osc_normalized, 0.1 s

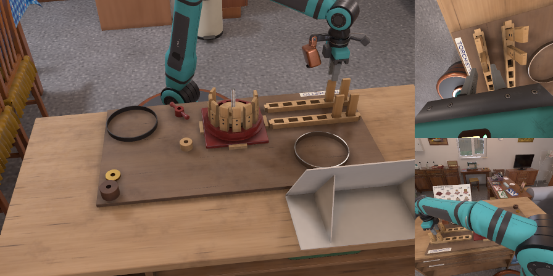R 391 570 147, 0 0 -100, 100 9 0, 30. Camera 1721 183 1049, -75 -3 -66, 0 100 -4

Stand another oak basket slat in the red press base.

[0.004, 0.005, -0.069, 0.000, 0.000, 0.000, 0.46]
